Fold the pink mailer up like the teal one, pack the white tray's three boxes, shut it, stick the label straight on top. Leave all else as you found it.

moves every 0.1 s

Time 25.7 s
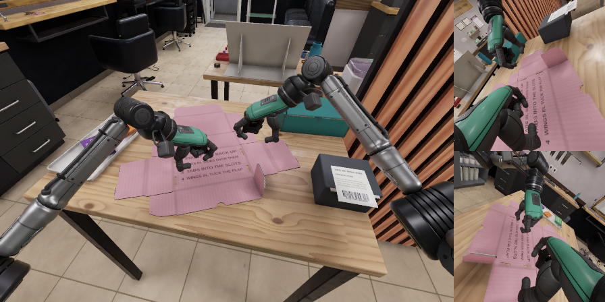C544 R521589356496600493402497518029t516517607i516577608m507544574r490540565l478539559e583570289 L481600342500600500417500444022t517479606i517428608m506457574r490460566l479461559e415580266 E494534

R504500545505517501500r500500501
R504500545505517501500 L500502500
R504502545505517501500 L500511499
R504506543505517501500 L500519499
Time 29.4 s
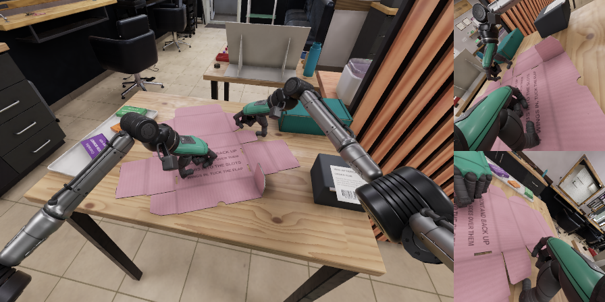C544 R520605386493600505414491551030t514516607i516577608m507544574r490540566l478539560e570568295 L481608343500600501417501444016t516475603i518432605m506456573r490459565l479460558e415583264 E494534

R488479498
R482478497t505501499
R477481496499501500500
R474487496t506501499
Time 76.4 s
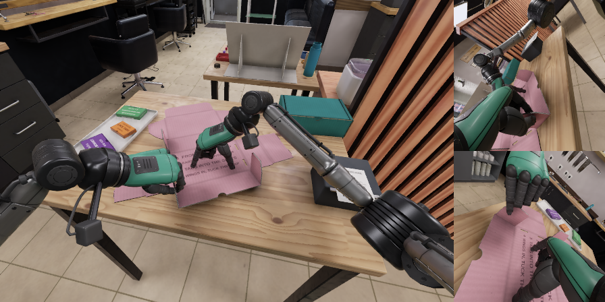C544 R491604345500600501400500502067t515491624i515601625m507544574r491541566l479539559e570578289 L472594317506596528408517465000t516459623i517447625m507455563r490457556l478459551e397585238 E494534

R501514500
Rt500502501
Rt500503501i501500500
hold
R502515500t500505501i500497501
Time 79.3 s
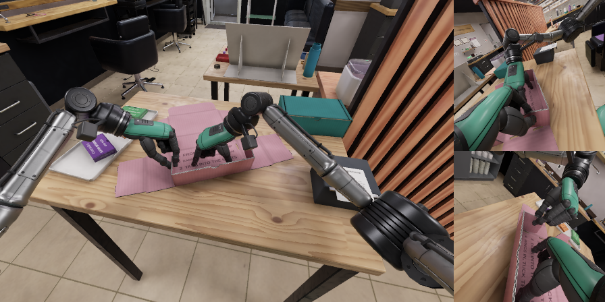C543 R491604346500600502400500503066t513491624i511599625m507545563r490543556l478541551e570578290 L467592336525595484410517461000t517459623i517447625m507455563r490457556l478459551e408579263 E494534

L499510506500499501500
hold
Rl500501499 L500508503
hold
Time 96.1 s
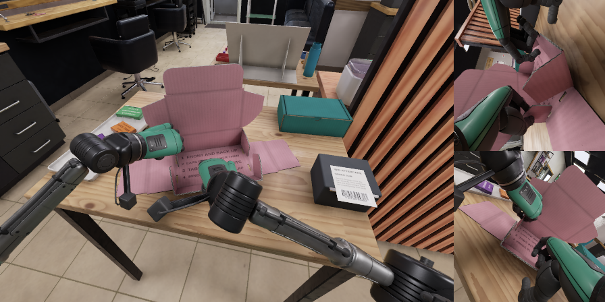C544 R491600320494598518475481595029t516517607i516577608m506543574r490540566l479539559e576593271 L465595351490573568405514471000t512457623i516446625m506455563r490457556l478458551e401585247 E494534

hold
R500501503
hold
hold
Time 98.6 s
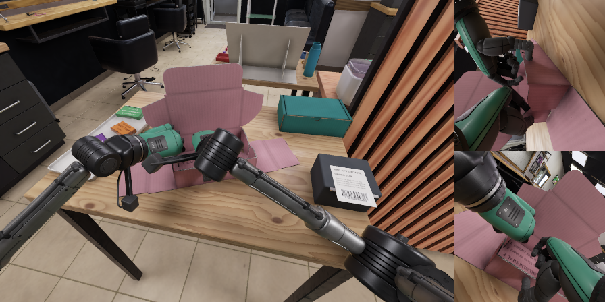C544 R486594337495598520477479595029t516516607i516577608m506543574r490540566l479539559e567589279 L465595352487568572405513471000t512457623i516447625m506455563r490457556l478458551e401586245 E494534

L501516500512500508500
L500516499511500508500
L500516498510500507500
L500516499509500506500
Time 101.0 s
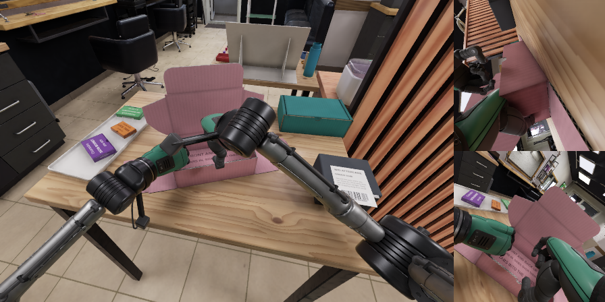C544 R494582337493598519463480591029t516517607i516577608m506543574r490540566l479539559e575585281 L465595352478538590404508474000t513458623i516447625m506455563r490457556l478458551e405592236 E494534

R532500518498480499500 L498513504500500502500
R531501518499480499500
R531502518499481499500
R532502518499481499500
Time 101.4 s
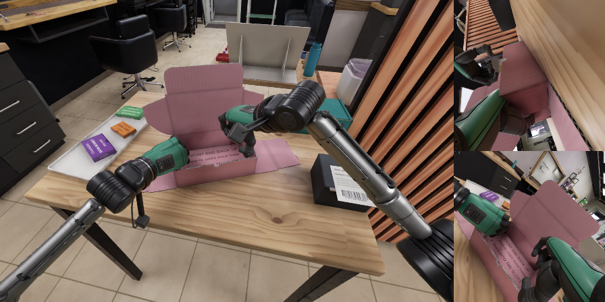C544 R507582344491598515438483577029t516517607i516577608m506543574r490540566l479539559e588581278 L465595352479538590404507474000t513458623i516447625m506455563r490457556l478458551e404592236 E494534

R532501518499481499500
R531501518498481499500
R531501518498481498500
R531501518499480499500
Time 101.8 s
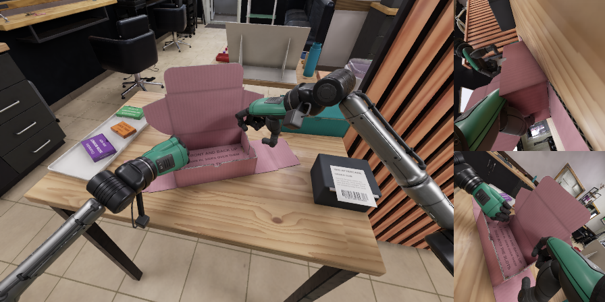C544 R520582351489599510419485557029t516517607i516577608m506543574r490540566l479539559e595575278 L465595352479538590404507474000t513458623i516447625m506455563r490457556l478458551e404592236 E494534

R531501518499480499500
R531502518499480499500
R531502518499480498500
R531502518499481498500
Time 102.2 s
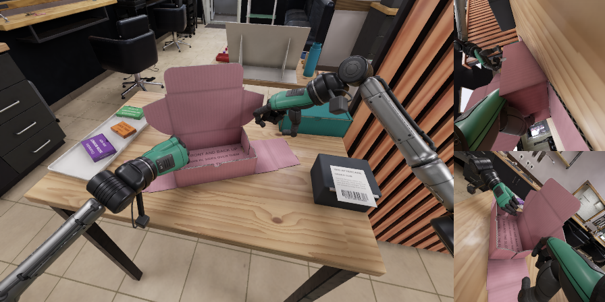C544 R533582358488599506406487532029t516517607i516577608m506543574r490540566l479539559e595570282 L465595352479538590404507474000t513458623i516447625m506455563r490457556l478458551e404592236 E494534

R530503518498481498500
R529511517498481498500
R526521516499482498500
R517534511500489499500
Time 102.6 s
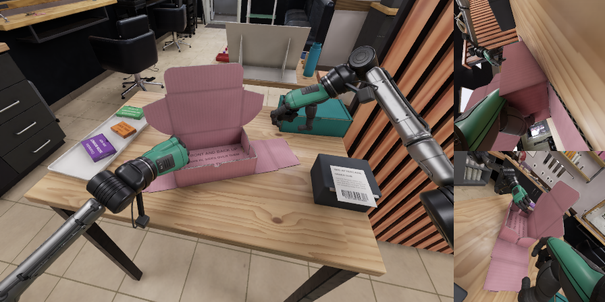C544 R546586365489599501401489506029t516517607i516577608m506543574r490540566l479539559e591564289 L465595352479538590404507474000t513458623i516447625m506455563r490457556l478458551e404592236 E494534

R508543506500495499500
R503540502
R501529501
R500515502
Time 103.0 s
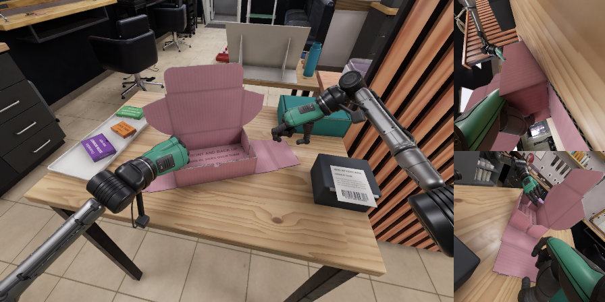C544 R548601366489599500401489501029t516517607i516577608m506543574r490540566l479539559e589567288 L465595352479538590404507474000t513458623i516447625m506455563r490457556l478458551e404592236 E494534

hold
hold
R499501501
hold
hold
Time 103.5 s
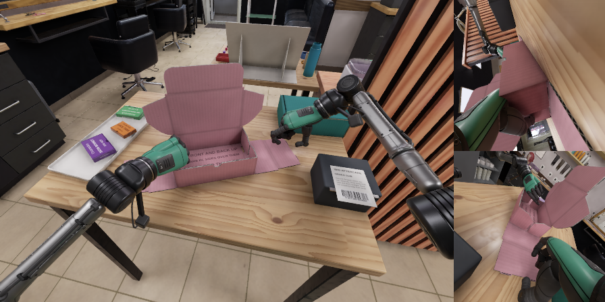C544 R548602366490599500401490502029t516517607i516577608m506543574r490540566l479539559e588568288 L465595352479538590404507474000t513458623i516447625m506455563r490457556l478458551e404592236 E494534

R501509501 L497512503
R501516501 L497512504501499502500
R499515501
R497509501 L497512504502499502500
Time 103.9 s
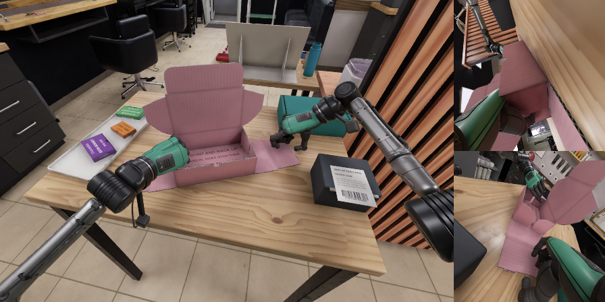C544 R548607366490599500401490502029t516517607i516577608m506543574r490540566l479539559e588569288 L465595353479537590404507474000t514458623i516447625m506455563r490457556l478458551e405592236 E494534

R494505500 L496512504
R492503499 L496512504502499503500
R492503499
R495503500
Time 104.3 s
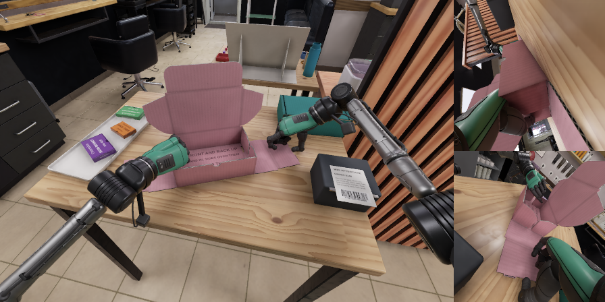C544 R546607365490600501401490502029t516516607i516577608m506543574r490540566l479539559e587570288 L465595353478536591404507474000t514458623i516447625m506455563r490457556l478458551e405592236 E494534

R496503501
hold
hold
hold
R497501501 L497512504
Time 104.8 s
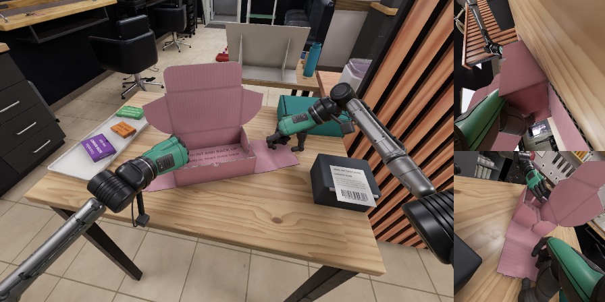C544 R545607365490600501400490502030t516516607i516577608m506543574r490540566l479539559e587570288 L465595353478536591404507474000t514458623i516447625m506455563r490457556l478458551e404592236 E494534

R496498501 L497512504503499502500
R496494501 L497512504
R496489501500501501500
R494485500
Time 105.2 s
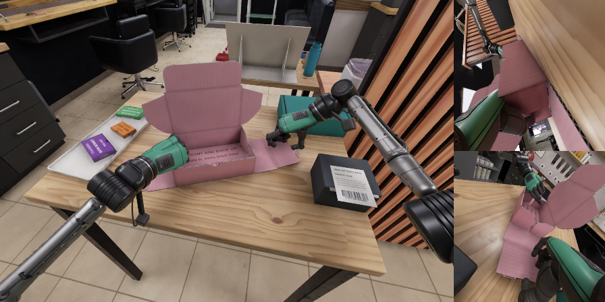C544 R545604365490599501401490502030t516515607i516577608m506543574r490540566l479539559e587570288 L465595354478535591404507474000t514458623i516447625m506455563r490457556l478458551e404592236 E494534

R492483500t501502499 L498512503503499502500
R488482499
R485483498t501503499
R483485497 L498513502
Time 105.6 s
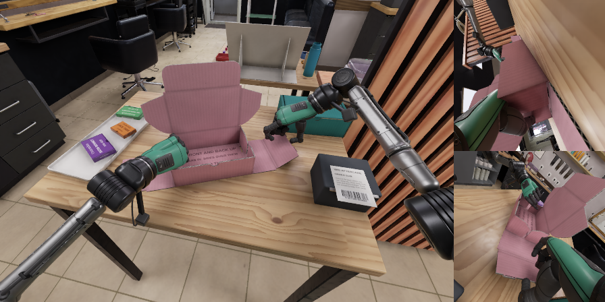C544 R541597364490599501401490502030t515515607i516577608m506543574r490540566l479539559e588568288 L464595354478535591404507474000t514458623i516447625m506455563r490457556l478458551e404592236 E494534

R482488497
R483492498t502503499
R486497498
R496503501
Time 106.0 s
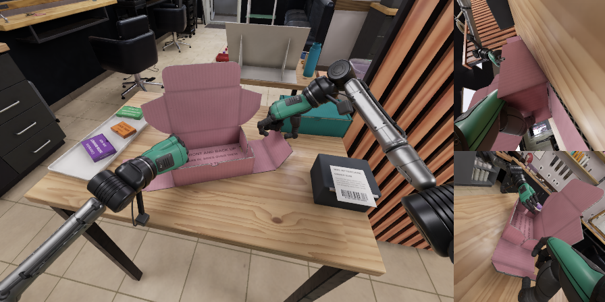C544 R536592363490599501401490502028t516518606i516577608m506543574r490540566l479539559e587568289 L464595354478535591404507474000t514458623i516447625m506455563r490457556l478458551e405592237 E494534

R508508503
R517512505
R521513506
R521511506t500499500
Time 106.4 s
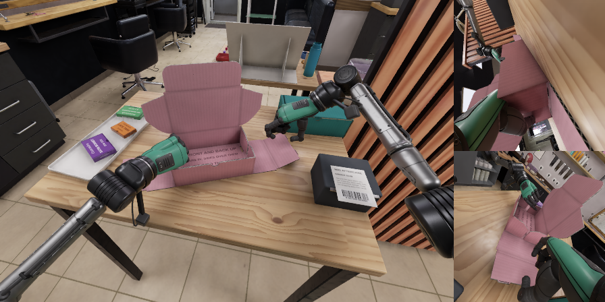C544 R544597365489599501401489502027t517518606i516577608m506543574r490540566l479539559e588568289 L465595354478535591404507474000t514458623i516447625m506455563r490457556l478458551e405592236 E494534

R516509505t499498501
R509506503
hold
hold
hold
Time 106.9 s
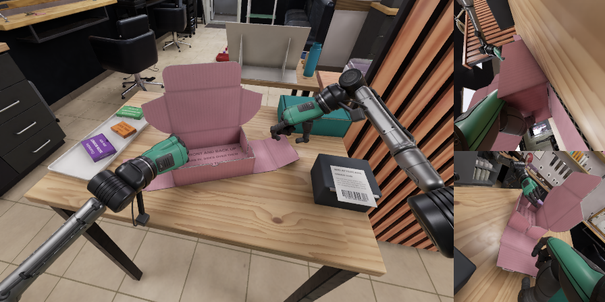C544 R547598366489599501401489502029t516517607i516577608m506543574r490540566l479539559e589568288 L465595354478535591404507474000t514458623i516447625m506455563r490457556l478458551e405592236 E494534

R499514501500500505500
R497525500500501511500 L498514502
R492521499500501515500
R486508498500500516500
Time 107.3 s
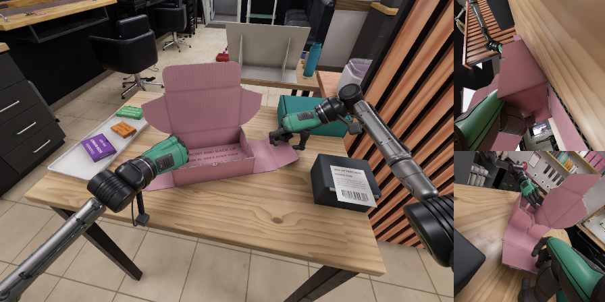C544 R545605365476597501403476503029t516517607i516577608m506543574r490540566l479539559e588572286 L465595354478535591404507474000t514458623i516447625m506455563r490457556l478458551e405592236 E494534

R480496496500498516500
R477489495500497515500
R476488495500496514500e494505499
R476491494500495512500
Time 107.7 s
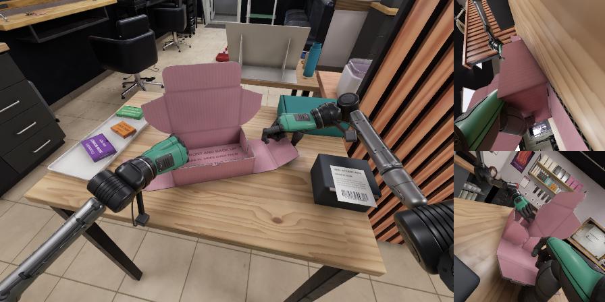C544 R535601363456590500410456499029t516516607i516577608m506543574r490540566l479539559e585575285 L465595354478535591404507474000t514458623i516447625m506455563r490457556l478458551e405592236 E494534

R482487496500494507500 L499514503
R488481497500493503500
R488475498499493501500
R484475497499493500500t500501499
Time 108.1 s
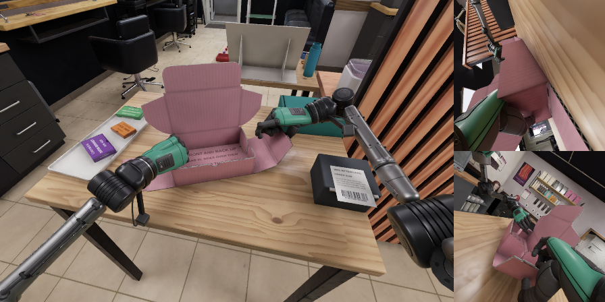C544 R529593360450586495414450491030t516516607i516577608m506543574r490540566l479539559e582574288 L465595354478535591404507474000t514458623i516447625m506455563r490457556l478458551e405592237 E494534

R479476495500492499500t499501499
R475480494500493500500
R473486495499496500500t500502499
R475492496l501500501
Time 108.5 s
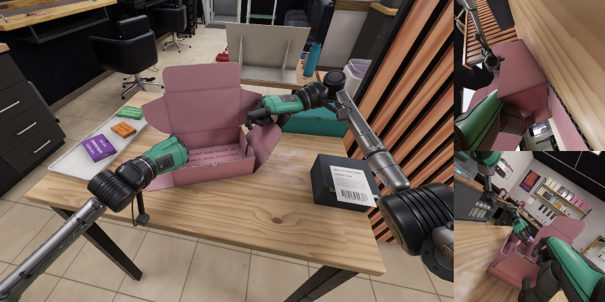C544 R520584358451587492415450483030t515516607i516577608m506543574r490541566l479539558e579572291 L465595354478535591404507474000t514458623i516447625m506455563r490457556l478458551e405592237 E494534

R480497497r500499501l501500502
R487500499
R499498501499500499500
R510494504
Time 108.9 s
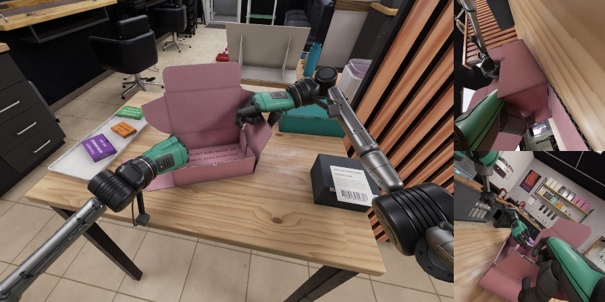C544 R516582356452587491414451483029t516516607i516577608m506543574r490541566l479539559e577572291 L465595354478535591404507474000t514458623i516447625m506455563r490457556l478458551e405592237 E494534

R522491507499500499500r500499500l500500502
R531492509t501501499
R537497510l500499500
R539500510t500498501i499502501l500500499 L497514502
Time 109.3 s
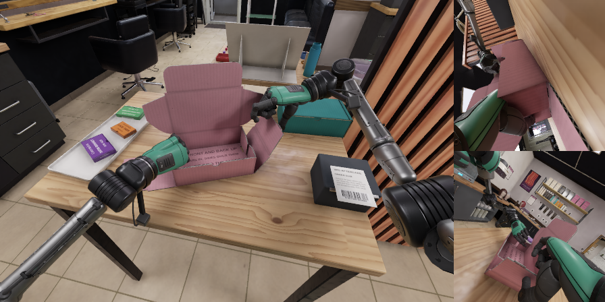C544 R527579359452587491414452483028t516518606i516577608m506543574r490540566l479539561e580568292 L465595354478535591404507474000t514458623i516447625m506455563r490457556l478458551e405592237 E494534

R537492508t499492510i499508510
R534483506t499491510i500506509
R536483503t499494507i500505506
R538490501500500498500i500501502
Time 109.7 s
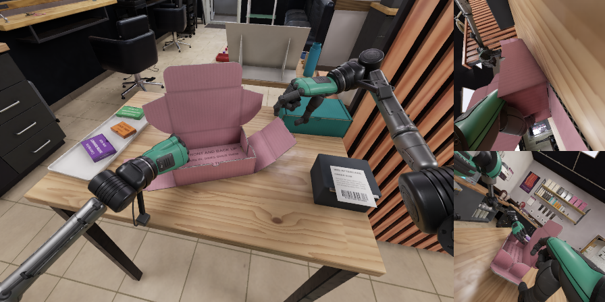C544 R543573361452587491414452483040t515509616i515585617m506543574r490540566l479539560e584562294 L465595354478535591404507474000t514458623i516447625m506455563r490457556l478458551e405592237 E494534

R533496501
R524499501
R513500501
hold
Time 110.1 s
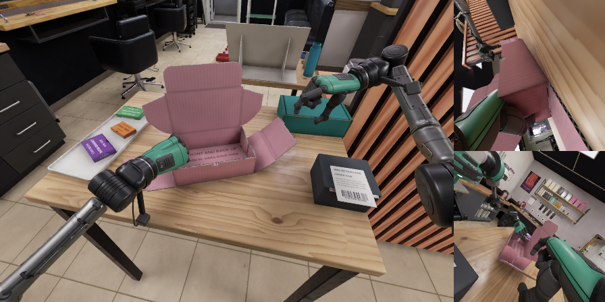C544 R554572361453588491414453483041t515509617i515585618m506543574r490540566l479539560e587558294 L465595354478535591404507474000t514458623i516447625m506455563r490457556l478458551e405592237 E494534

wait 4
R499501501
hold
hold
R499501502
hold
hold
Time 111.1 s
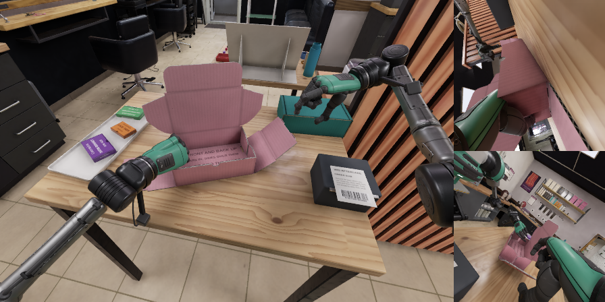C544 R553572361454588491413453483041t515509617i515585618m506543574r490540566l479539560e587558294 L465595354478535591404507474000t514458623i516447625m506455563r490457556l478458551e405592237 E494534

Rt500497502i500503502m500500504r500500501
Rt502491506i502510506m499503521r500499513l501499504
Rt500486506i504515506m498523541r498511539l501500525
Rt499485504i505512504m498555544r497540552l497524545
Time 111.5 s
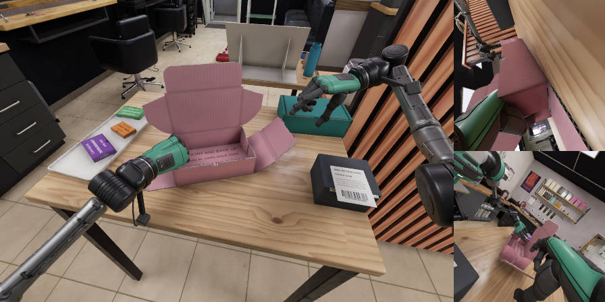C544 R553572361454588491413453483066t516496623i518600625m505556609r489543597l480537578e587558294 L465595354478535591404507474000t514458623i516447625m506455563r490457556l478458551e405592237 E494534

Rt500490501i504509500m499552527r496564538l491558538
Rt501494499m500537507r500547515l493558516
Rt500497499m500516499r501523500l496539495
Rr501512498l500514494
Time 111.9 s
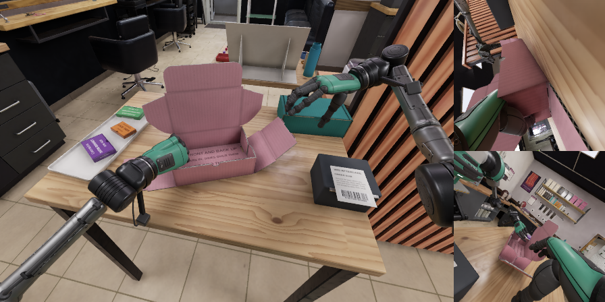C544 R553572361454588491413453483096t516488623i521602625m504605625r488600623l472600605e587558294 L465595354478535591404507474000t514458623i516447625m506455563r490457556l478458551e405592237 E494534

Rm500503500l500506497
hold
hold
hold
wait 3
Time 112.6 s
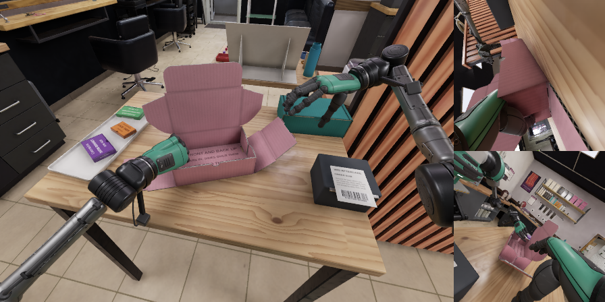C544 R553572361454588491413453483096t515487623i521602625m504607625r488607622l472604603e587558294 L465595354478535591404507474000t514458623i516447625m506455563r490457556l478458551e405592237 E494534

R509514504t500503501i500501500m500497500r500497500l500499501 L497514502505500503500
R517526506t500505502i500499500l500498501 L497515503506500503500
R516529506i500498500m500495500r500496500l500497502
R509524504500499499500t500508502i500499500m500499500r500495500l501497502 L497515504
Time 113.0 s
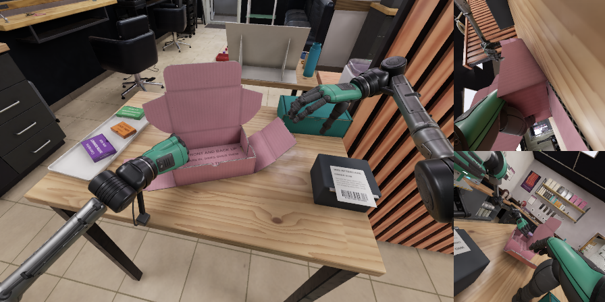C544 R559580363453588491413453484096t515491624i521601625m504603625r488603622l472602604e586556295 L465595354478534591404507474000t514458623i516447625m506455563r490457556l478458551e405592237 E494534

R504522503t500519503i500494502m500497501 L497515504
R502521502t500503500i500495500m500496500l500499500 L497515505
R501522502t500498499i500497500r500496500l500497501 L497516505
R500521502t500495498m500496499 L497516505
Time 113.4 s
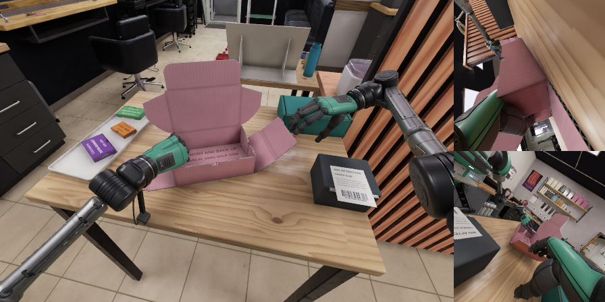C544 R560589363454588491413453483083t515500625i521595626m504599626r488599622l473596607e584556296 L465595355478533592404507475000t514458623i516447625m506455563r490457556l478458551e405592237 E494534

R500513502t500499500m500499500
R499505502t500512501i500494501m500497500l499503499
Rt500499500i500500499m500499500 L496516504
Rt500509500i500497500m500496500
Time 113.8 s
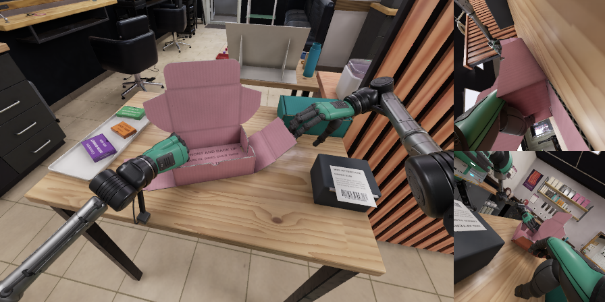C544 R560592363454589491413453483076t515504626i521593626m504596625r488596622l472595607e584556297 L465595355479533592403507475000t514458623i516447625m506455563r490457556l478458551e405592237 E494534

R498501502t500495499i500502499r500498500l500499500
R488495500499500502500t500497499i500499500m500499500r500496500l500498501 L497516503
R475489497499500503500t500505500i500495500m500497500r500494500l500496502e508521488
R465486494499500504500t500499499i500499500m500498500r500499500l500497501e507526485
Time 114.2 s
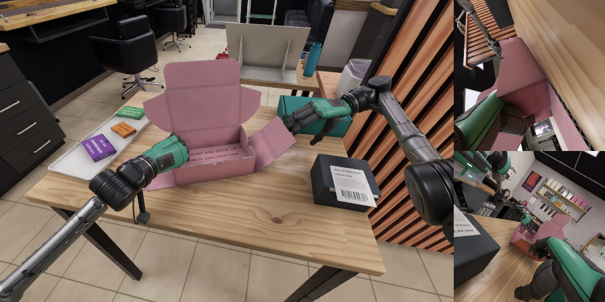C544 R555589362452587491414451483075t515503625i521592626m504593625r488592622l472594608e585560294 L465595355479533592404507475000t514458623i516447625m506455563r490457556l478458551e405592237 E494534

R458489492499500504500t500502499i500496500m500495500r500496500l500497501e502525487
R455495492499500505500t500501499m500495500r500496500l500497501
R455501492499500505500t500504500i500497500m500495500l500495501
R461505493499500505500t500505500i500496500m500495500r500496500
